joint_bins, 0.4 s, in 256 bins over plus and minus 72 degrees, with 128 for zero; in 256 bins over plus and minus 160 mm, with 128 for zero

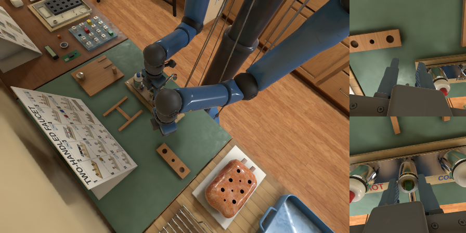R joints 0 -15 125 0 -111 14, 335 -215 986, 0 0 -100, -23 -97 0, 35. L joints -35 25 85 0 -111 1, 489 -72 1037, 0 0 -100, -55 -83 0, 32. Torso joints 830. Base. Camera 715 16 1702, -41 -10 -91, -51 85 13

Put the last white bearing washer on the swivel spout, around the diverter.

128 127 126 128 131 128 67 128 128 128 128 128 128 86 128 128 128 128
